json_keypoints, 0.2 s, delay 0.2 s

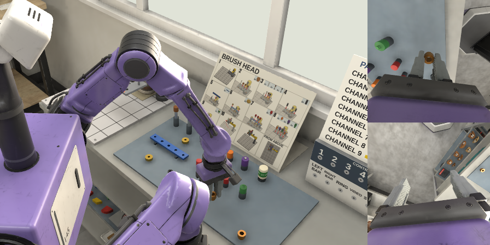R 380 -188 333, 0 0 -100, 0 100 0, 94. L 460 250 83, 1 0 -100, -88 -48 -1, 23. Base. Camera 398 -591 1001, -3 79 -61, 100 3 0
{"right": {"points": [380.1, -188.6, 453.2, 380.2, -245.5, 333.2, 380.0, -131.5, 333.3]}, "left": {"points": [458.6, 250.4, 202.9, 441.6, 240.1, 82.6, 479.1, 260.5, 83.2]}, "base": [0.0, 0.0, 0.000]}

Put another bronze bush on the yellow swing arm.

{"right": {"points": [379.9, -188.4, 453.4, 380.1, -245.4, 333.3, 379.9, -131.4, 333.4]}, "left": {"points": [400.9, 338.1, 252.0, 392.8, 333.0, 131.9, 409.9, 343.3, 132.0]}, "base": [-0.3, 0.0, 0.000]}
